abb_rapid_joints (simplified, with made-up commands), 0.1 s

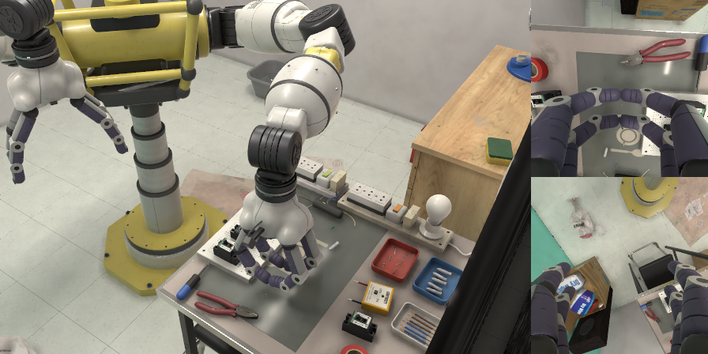R joints 122 26 -94 93 -62 98 140, 642 -130 262, 0 0 -100, -30 95 0, 202, tips 29 -117 235, 29 116 235, -29 116 235, -29 -116 235. L joints 112 24 -117 61 -68 79 -101, 930 312 60, 9 0 -100, -69 -72 -7, 0, tips 29 13 210, 29 -10 210, -29 -12 211, -29 13 211. Torso joints 413. Camera 1656 153 956, -76 14 -63, 18 98 -1
T_ROB_R: MoveAbsJ [121.7,26.2,-94.1,92.8,-62.1,97.9,140.3], v10, fine, tool0;
T_ROB_R: g_MoveTo 201.7;
T_ROB_R: Set_thumb [29.5,-116.6,234.6];
T_ROB_R: Set_index [29.5,116.4,234.7];
T_ROB_R: Set_middle [-29.5,116.4,234.7];
T_ROB_R: Set_ring [-29.5,-116.4,234.7];
T_ROB_L: MoveAbsJ [111.5,23.6,-116.5,61.2,-68.1,79.5,-101.5], v10, fine, tool0;
T_ROB_L: g_MoveTo 0.0;
T_ROB_L: Set_thumb [29.5,13.2,210.2];
T_ROB_L: Set_index [29.5,-9.5,210.2];
T_ROB_L: Set_middle [-29.5,-12.4,210.5];
T_ROB_L: Set_ring [-29.5,12.8,210.8];
Set_torso [412.6];

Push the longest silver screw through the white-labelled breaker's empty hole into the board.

T_ROB_R: MoveAbsJ [121.8,26.1,-94.1,92.9,-62.2,97.9,140.3], v10, fine, tool0;
T_ROB_R: Set_thumb [29.5,-116.6,234.7];
T_ROB_R: Set_index [29.5,116.3,234.7];
T_ROB_R: Set_middle [-29.5,116.3,234.7];
T_ROB_R: Set_ring [-29.5,-116.3,234.7];
T_ROB_L: MoveAbsJ [115.9,28.0,-118.0,73.8,-73.0,72.1,-88.1], v600, fine, tool0;
T_ROB_L: Set_thumb [29.5,12.6,209.4];
T_ROB_L: Set_index [29.5,-7.4,209.0];
T_ROB_L: Set_middle [-29.5,-9.6,209.3];
T_ROB_L: Set_ring [-29.5,9.7,209.3];
